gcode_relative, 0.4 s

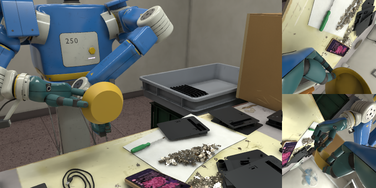R 597 -146 939, 86 50 -8, -51 84 -18, 0, tips 15 40 124, 21 51 126, 4 53 125. L 593 -96 877, 90 -22 39, -41 -5 91, 0, tips 15 -39 124, 16 -54 125, 6 -44 70. Base. Camera 1134 -313 1155, -81 48 -33, 51 86 0

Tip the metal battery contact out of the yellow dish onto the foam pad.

T1 G91 G1 X-2.8 Y0.0 Z0.0 A-0.3 B-2.7 C0.0 S0.0
T1 M100 (thumb) 0.1 -1.5 1.0
T1 M100 (index) 0.2 1.0 0.5
T2 G91 G1 X0.5 Y0.2 Z-0.3 A0.0 B-1.6 C-0.1 S0.5
